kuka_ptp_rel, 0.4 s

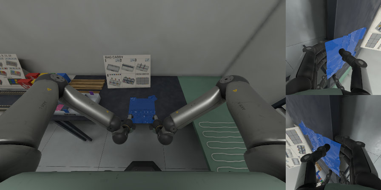R joints 84 22 -136 124 -31 -74 -16, 452 -81 767, 70 13 -70, -71 0 -71, 12, tips 0 -18 143, 23 13 146, 0 12 146, -23 12 146. L joints 86 23 -137 125 -27 -73 -20, 454 81 769, 70 -14 -70, 71 -1 71, 19, tips 0 24 146, 23 -13 147, 0 -12 147, -23 -13 147. Torso joints 707. Base. Head 0 49. Camera 133 0 1431, 66 0 -75, 0 -100 0

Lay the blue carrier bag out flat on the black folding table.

R: GRIP(12.9)
R: SET_thumb({thumb_x 0.0, thumb_y -7.1, thumb_z 6.0})
R: SET_index({index_x 0.0, index_y 9.9, index_z 3.2})
R: SET_middle({middle_x 0.0, middle_y 11.0, middle_z 3.6})
R: SET_ring({ring_x 0.0, ring_y 9.4, ring_z 3.3})
L: PTP_REL {A1 0.02, A2 -0.02, A3 -0.02, A4 -0.05, A5 0.02, A6 0.07, A7 0.00}
L: GRIP(5.1)
L: SET_thumb({thumb_x 0.0, thumb_y -6.1, thumb_z -0.7})
L: SET_index({index_x 0.0, index_y 4.5, index_z -1.8})
L: SET_middle({middle_x 0.0, middle_y 3.4, middle_z -1.0})
L: SET_ring({ring_x 0.0, ring_y 2.6, ring_z 0.1})
